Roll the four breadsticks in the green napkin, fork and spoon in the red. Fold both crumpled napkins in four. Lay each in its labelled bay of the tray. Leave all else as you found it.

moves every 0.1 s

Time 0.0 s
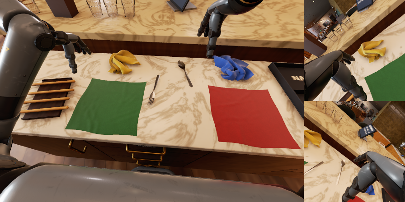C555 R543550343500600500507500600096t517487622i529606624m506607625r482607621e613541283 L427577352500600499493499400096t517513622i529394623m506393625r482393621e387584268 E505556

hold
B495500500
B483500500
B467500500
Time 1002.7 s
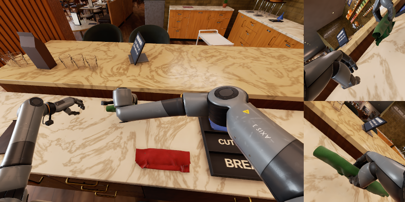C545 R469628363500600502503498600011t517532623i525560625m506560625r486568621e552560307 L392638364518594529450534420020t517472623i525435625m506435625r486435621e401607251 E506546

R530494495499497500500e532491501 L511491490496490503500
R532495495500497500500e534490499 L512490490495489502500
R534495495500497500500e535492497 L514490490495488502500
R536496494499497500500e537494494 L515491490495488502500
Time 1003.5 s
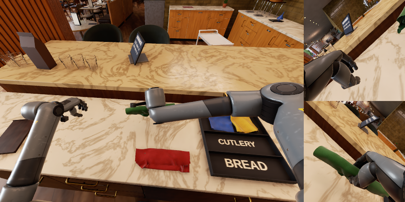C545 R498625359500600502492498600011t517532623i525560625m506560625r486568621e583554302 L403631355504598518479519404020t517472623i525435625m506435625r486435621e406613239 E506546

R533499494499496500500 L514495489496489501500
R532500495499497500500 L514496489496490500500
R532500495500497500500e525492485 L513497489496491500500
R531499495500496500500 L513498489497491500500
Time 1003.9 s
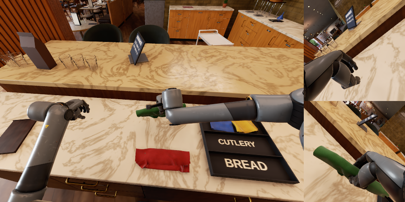C545 R513625357500600501487499599011t517532623i525560625m506560625r486568621e596551296 L409629350501599513494513401020t517472623i525435625m506435625r486435621e410615237 E506546

R530500494500496500500 L513498489497491500500
R530501494499497500500 L513498489497491500500
R530500495499497500500 L513497489497492500500
R530499495500496500500 L514498488497492500500
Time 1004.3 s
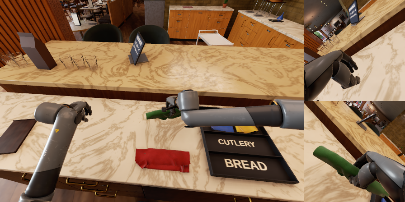C545 R526625355500600501482499598011t517532623i525560625m506560625r486568621e606549288 L414628346500600509507509401020t517472623i525435625m506435625r486435621e415617235 E506546

R530500494500496500500 L514498488497492500500
R530500494500496500500e518489479 L514499488497492500500
R530500495500497500500 L513499488497492500500
R528499495499497500500 L513499489498493500500
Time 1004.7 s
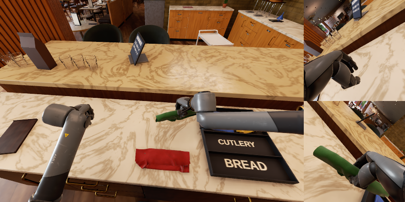C545 R537625353500600501477499597011t517532623i525560625m506560625r486568621e614545278 L420628341499600505518505402020t517472623i525435625m506435625r486435621e419619234 E506546

R525500495499497500500 L512500490498494499500
R520500497500497500500 L510500492498495499500
R515500497 L507500494499496500500
R508500498 L504500497
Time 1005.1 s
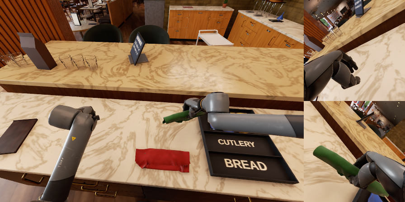C545 R548625351500600501472499596011t517532623i525560625m506560625r486568621e618543272 L425628337499600503528503404020t517472623i525435625m506435625r486435621e422620232 E506546

R502500499 L501500498
hold
hold
hold
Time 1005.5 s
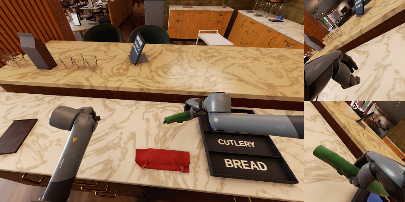C545 R549625351500600501472499596011t517532623i525560625m506560625r486568621e619543271 L425628336499600503528503404020t517472623i525435625m506435625r486435621e423620232 E506546

hold
R500500500500499500500
hold
hold
B499500500
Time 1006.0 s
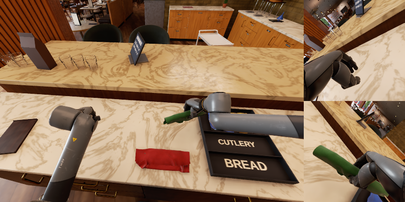C545 R549625351500600501471499596011t517532623i525560625m506560625r486568621e619543271 L425628336499600503528503404020t517472623i525435625m506435625r486435621e422620232 E506546

B497500500
B495500500
B494500500
B492500500
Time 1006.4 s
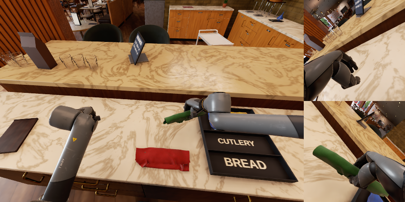C545 R549625351500600501471499596011t517532623i525560625m506560625r486568621e619543271 L425628336499600503528503404020t517472623i525435625m506435625r486435621e422620232 E506546

B491500500
B491500500
B490500500
B490500500
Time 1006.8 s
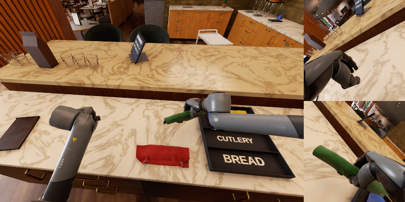C545 R549625351500600501471499596011t517532623i525560625m506560625r486568621e619543271 L425628336499600503528503404020t517472623i525435625m506435625r486435621e422620232 E506546

B490500500
B490500500
B490500500
B491500500
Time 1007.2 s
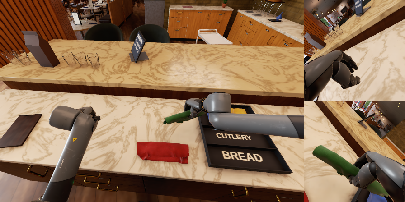C545 R549625351500600501471499596011t517532623i525560625m506560625r486568621e619543271 L425628336499600503528503404020t517472623i525435625m506435625r486435621e422620232 E506546

B492500500
B493500500
B495500500
B497500500
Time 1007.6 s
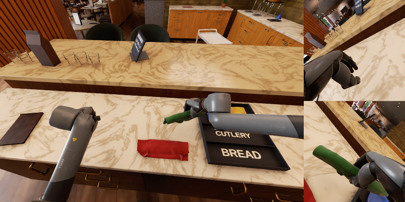C545 R549625351500600501471499596011t517532623i525560625m506560625r486568621e619543272 L425628336499600503528503404020t517472623i525435625m506435625r486435621e422620232 E506546

B498500500
hold
B498500500
B496500499
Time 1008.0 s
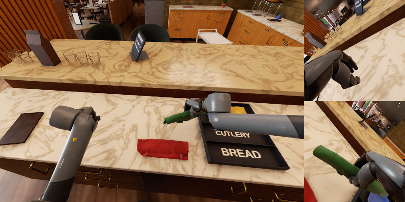C545 R549625351500600501471499596011t517532622i525560625m506560625r486568621e619543271 L425628336499600503528503404020t517472623i525435625m506435625r486435621e422620232 E506546

R500499499 B494500499
B493500500
B491500500
B490500500
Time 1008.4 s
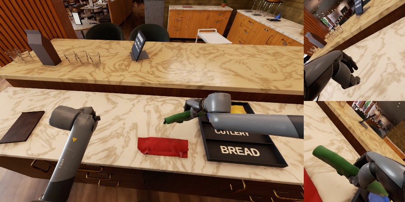C545 R549625351500600501471499596011t517532623i525560625m506560625r486568621e619543271 L425628336499600503528503404020t517472623i525435625m506435625r486435621e422620232 E506546

B490500500
B491500500
B492500500
B493500500
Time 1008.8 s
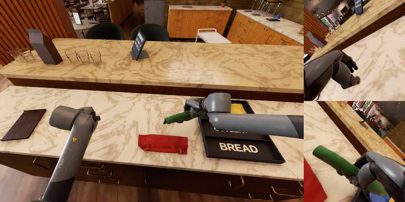C545 R549625351500600501471499596011t517532623i525560625m506560625r486568621e619543272 L425628336499600503528503404020t517472623i525435625m506435625r486435621e422620232 E506546

B495500500
B497500500
hold
B500500498
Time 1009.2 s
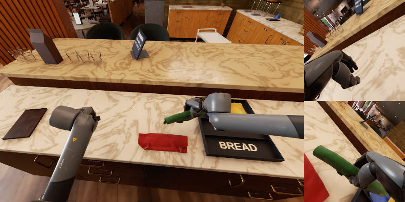C545 R549625351500600501471499596011t517532623i525560625m506560625r486568621e619543271 L425628336499600503528503404020t517472623i525435625m506435625r486435621e422620232 E506546

B500500495
B500500492
B500500490
B500500488
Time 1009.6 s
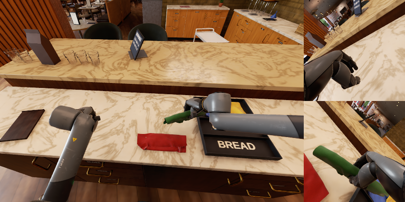C545 R549625351500600501471499596011t517532622i525560625m506560625r486568621e619543271 L425628336499600503528503404020t517472623i525435625m506435625r486435621e422620232 E506546

B500500486
B500500484
B500500484
B500500483
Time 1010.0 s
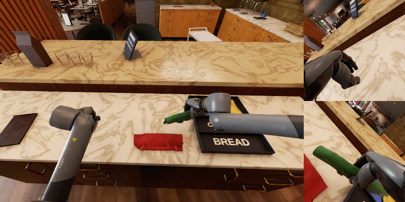C545 R549625351500600501471499596011t517532622i525560625m506560625r486568621e619543271 L425628336499600503528503404020t517472623i525435625m506435625r486435621e423620232 E506546

B500500483
B500500483
B500500484
B500500485
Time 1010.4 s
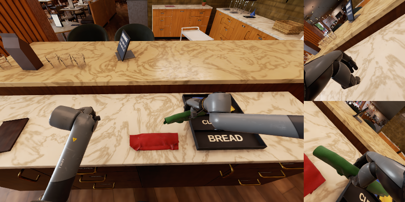C545 R549625351500600501471499596011t517532622i525560625m506560625r486568621e619543271 L425628336499600503528503404020t517472623i525435625m506435625r486435621e422620232 E506546

B500500486
B500500488
B500500490
B500500492
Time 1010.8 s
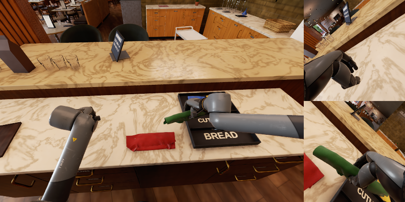C545 R549625351500600501471499596011t517532623i525560625m506560625r486568621e619543271 L425628336499600503528503404020t517472623i525435625m506435625r486435621e422620232 E506546

B500500495
B500500497
hold
B500500498
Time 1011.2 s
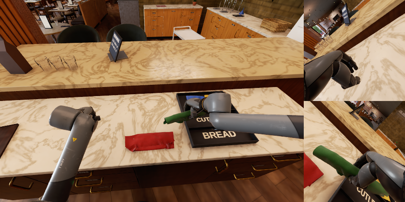C545 R549625351500600501471499596011t517532623i525560625m506560625r486568621e619543271 L425628336499600503528503404020t517472623i525435625m506435625r486435621e422620232 E506546

B500500496
B500500492
B500500489
B500500488
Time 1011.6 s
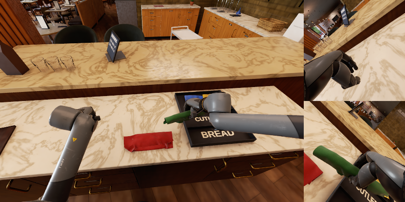C545 R549625351500600501471499596011t517532623i525560625m506560625r486568621e619543271 L425628336499600503528503404020t517472623i525435625m506435625r486435621e423620232 E506546

B500500487
B500500485
B500500483
B500500483
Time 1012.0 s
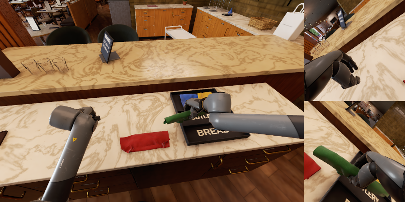C545 R549625351500600501471499596011t517532623i525560625m506560625r486568621e619543271 L425628336499600503528503404020t517472623i525435625m506435625r486435621e423620232 E506546

B500500483
B500500484
B500500484
B500500485
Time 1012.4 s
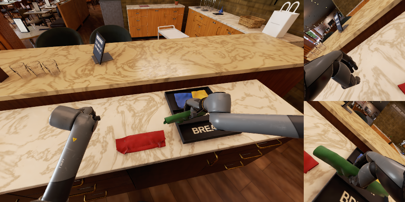C545 R549625351500600501471499596011t517532623i525560625m506560625r486568621e619543271 L425628336499600503528503404020t517472623i525435625m506435625r486435621e422620232 E506546

B500500486
B500500488
B500500490
B500500492
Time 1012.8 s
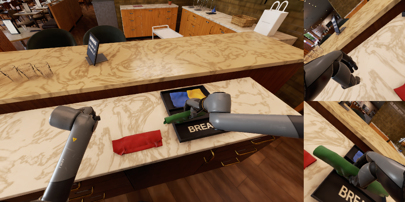C545 R549625351500600501471499596011t517532623i525560625m506560625r486568621e619543271 L425628336499600503528503404020t517472623i525435625m506435625r486435621e422620232 E506546

B500500494
hold
B500500498
B500500496
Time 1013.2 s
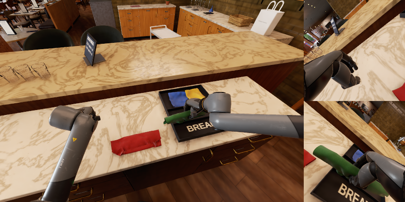C545 R549625351500600501471499596011t517532623i525560625m506560625r486568621e619543271 L425628336499600503528503404020t517472623i525435625m506435625r486435621e422620232 E506546

B500500491
B500500487
B500500486
B500500488
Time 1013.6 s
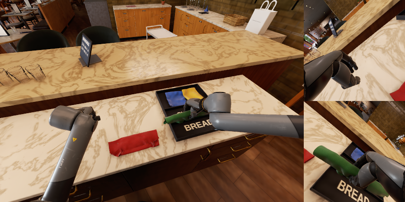C545 R549625351500600501471499596011t517532623i525560625m506559625r486568621e619543271 L425628336499600503528503404020t517472623i525435625m506435625r486435621e422620232 E506546

B500500493
hold
hold
B500500500
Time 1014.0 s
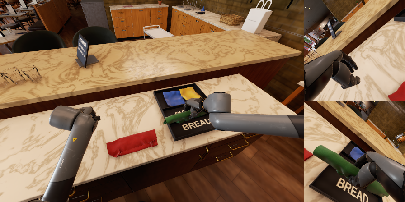C545 R549625351500600501471499596011t517532623i525560625m506559625r486568621e619543271 L425628336499600503528503404020t517472623i525435625m506435625r486435621e422620232 E506546

hold
hold
hold
hold
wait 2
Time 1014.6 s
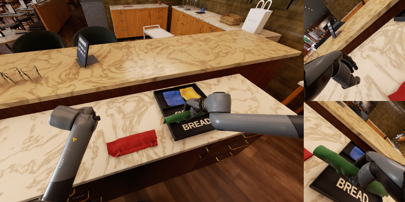C545 R549625351500600501471499596011t517532623i525560625m506559625r486568621e619543271 L425628336499600503528503404020t517472623i525435625m506435625r486435621e422620232 E506546

R505500500
R510500499
R517501499
R521502499
